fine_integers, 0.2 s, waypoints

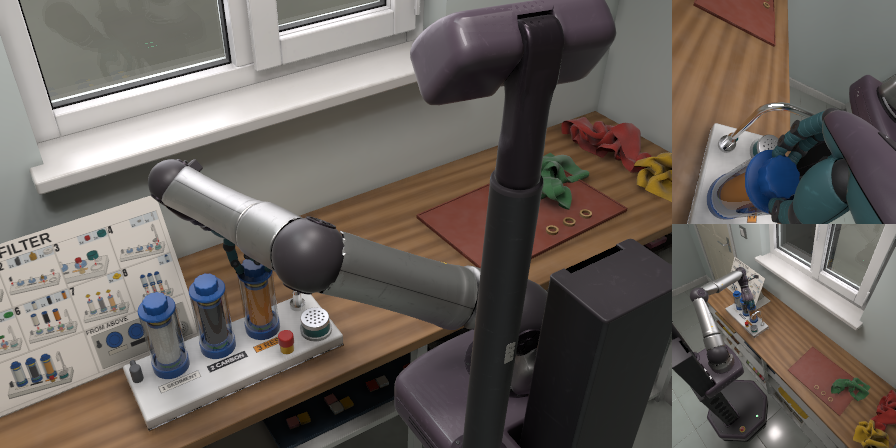R 474 261 1000, 0 0 -100, -36 -93 0, 35, tips 7 20 124, 24 70 126, 5 71 125, -10 43 56, -22 42 51. Base. Camera -507 595 1868, 70 -37 -61, -49 -87 -4
47437,26107,99990,30860,-5744,-8,3537,720,2005,12372,2448,6968,12550,501,7116,12542,-1000,4288,5563,-2200,4185,5083,0,0,0

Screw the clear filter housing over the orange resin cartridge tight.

47463,26160,99790,30852,-5903,-7,5039,1020,1005,12372,2448,8168,12550,501,8216,12542,-1000,4187,5763,-2149,4143,5124,-2,-9,2
